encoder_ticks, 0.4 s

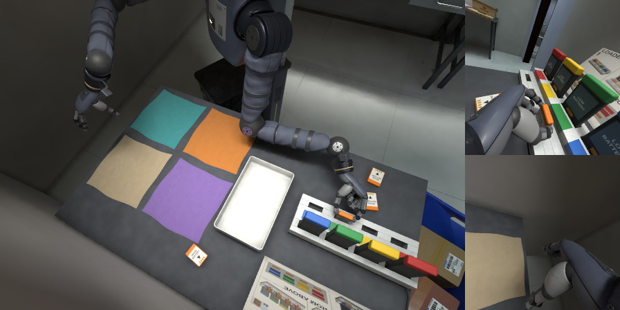R joints 85 13 -91 83 -130 76 -104, 623 21 200, 0 0 -100, 100 0 0, 96, tips 15 -12 123, 21 106 124, 4 106 125, -13 107 122, -28 104 102. L joints 15 4 125 105 42 -61 7, 41 693 65, 72 48 -50, 56 -83 0, 25, tips 14 -19 124, 16 -74 125, 6 -45 63, -10 -43 56, -22 -42 51. Torso joints 742. Base. Camera 425 732 891, -18 -45 -88, -88 48 -6
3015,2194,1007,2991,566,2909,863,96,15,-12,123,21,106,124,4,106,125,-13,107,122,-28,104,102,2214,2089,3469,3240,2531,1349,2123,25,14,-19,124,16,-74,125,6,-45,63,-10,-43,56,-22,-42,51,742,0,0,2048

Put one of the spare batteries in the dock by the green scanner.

3015,2193,1007,2990,566,2909,863,96,15,-12,123,21,106,124,4,106,125,-13,107,122,-28,104,102,2213,2089,3470,3237,2532,1351,2121,10,16,-38,121,17,-56,121,6,-45,63,-10,-44,55,-21,-42,51,742,0,0,2048
